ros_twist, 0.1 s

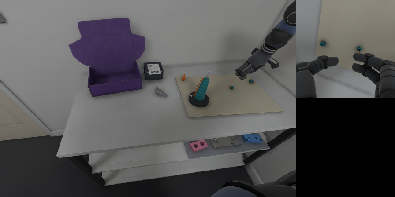R 649 -710 111, 24 -11 -97, -19 97 -16, 35, tips 0 -29 159, 15 28 160, -15 28 160. Base. Camera 132 -25 595, 67 -14 -73, -21 -98 -1

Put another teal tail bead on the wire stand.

twist: {linear: {x: 0.061, y: -0.244, z: -0.085}, angular: {x: 0.27, y: 0.08, z: -0.79}}
gripper: {position: 0.035}
thumb: {thumb_x: 0.000, thumb_y: 0.000, thumb_z: 0.000}
index: {index_x: 0.000, index_y: 0.000, index_z: 0.000}
middle: {middle_x: 0.000, middle_y: 0.000, middle_z: 0.000}
cmd_vel: {linear: {x: 0.000, y: 0.000}, angular: {z: 0.00}}
